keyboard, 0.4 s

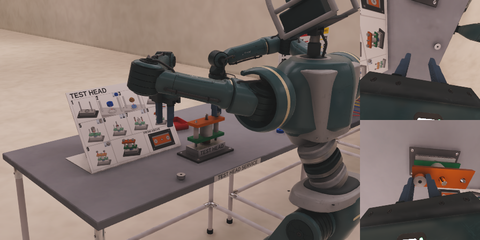R 145 470 1620, 0 100 0, -50 0 -86, 29. L -50 442 1403, 0 100 0, 67 0 -74, 44. Base. Camera 628, 0 30 95, 100 0 0

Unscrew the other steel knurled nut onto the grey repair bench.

R> d1 q51 x29
